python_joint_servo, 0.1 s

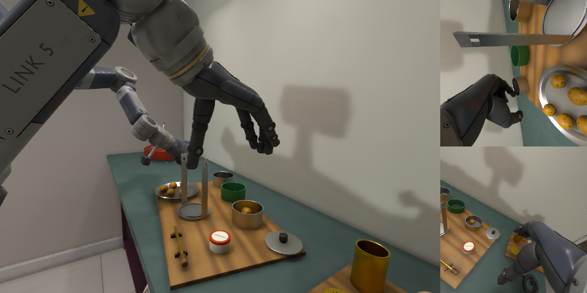R joints 40 44 -33 109 45 -95 7, 517 -198 292, 11 21 -97, 95 26 16, 96, tips 15 -12 123, 21 106 124, 4 106 125, -13 107 122, -28 104 102. L joints 53 88 -128 109 11 -67 54, 505 319 130, 26 69 -67, -92 40 6, 21, tips 15 -22 124, 15 -72 125, 7 -43 74, -10 -40 66, -22 -39 60. Torso joints 614. Base. Camera 427 -509 360, 24 95 -18, 97 -24 2
right.servo_j([0.700, 0.774, -0.578, 1.899, 0.788, -1.652, 0.127])
right.gripper.move(0.096)
right.move_thumb(0.015, -0.012, 0.123)
right.move_index(0.021, 0.106, 0.124)
right.move_middle(0.004, 0.106, 0.125)
right.move_ring(-0.013, 0.107, 0.122)
right.move_little(-0.028, 0.104, 0.102)
left.servo_j([0.923, 1.533, -2.237, 1.897, 0.188, -1.166, 0.935])
left.gripper.move(0.021)
left.move_thumb(0.015, -0.022, 0.124)
left.move_index(0.015, -0.072, 0.125)
left.move_middle(0.007, -0.043, 0.074)
left.move_ring(-0.010, -0.040, 0.066)
left.move_little(-0.022, -0.039, 0.060)
torso.move(0.614)
base.move(0.000, 0.000, 0.000)

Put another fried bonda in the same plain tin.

right.servo_j([0.702, 0.768, -0.581, 1.901, 0.785, -1.649, 0.124])
left.servo_j([1.073, 1.408, -2.328, 1.927, -0.043, -1.169, 0.922])
left.move_thumb(0.015, -0.021, 0.124)
left.move_middle(0.007, -0.043, 0.075)
left.move_ring(-0.010, -0.040, 0.065)
left.move_little(-0.021, -0.039, 0.059)
torso.move(0.615)
